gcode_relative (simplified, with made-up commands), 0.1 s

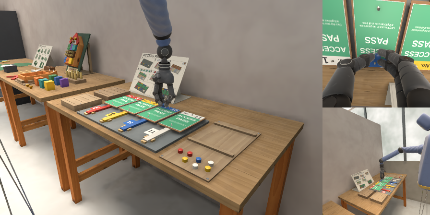R 868 -278 59, -1 0 -100, -8 100 0, 6, tips 0 -15 176, 15 13 177, -15 14 178. Base. Camera 112 -1089 444, 63 70 -35, 74 -67 -1

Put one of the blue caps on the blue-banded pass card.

G91 G1 X0.0 Y0.0 Z0.0 A0.0 B0.0 C0.0 S0.0
